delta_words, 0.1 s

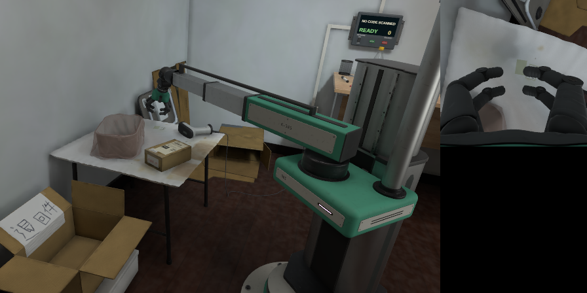R -304 574 1686, -25 93 28, 97 22 14, 29, tips 18 -23 131, 18 22 131, -18 22 131, -18 -23 131. Camera 1143, 3 41 91, 100 -8 0

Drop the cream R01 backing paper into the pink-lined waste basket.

R left 2 down 15 away 10 tipnear 10 cw 4 tipright 7 close 1t500501500i500500500m500500500r500500500
